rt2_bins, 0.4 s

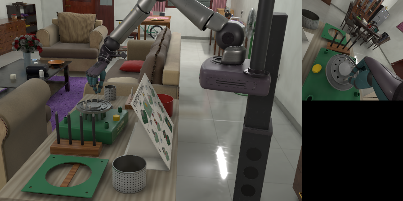R 632 77 188, 1 1 -100, 32 95 1, 0, tips 16 39 125, 16 56 125, 7 45 64, -10 42 57, -22 41 52. Base. Camera -37 1343 666, 29 -89 -35, -95 -31 3

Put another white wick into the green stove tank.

0 128 128 106 129 128 128 255 128 128 128 128 128 128 128 128 128 128 128 128 128 128 128 128 128 128
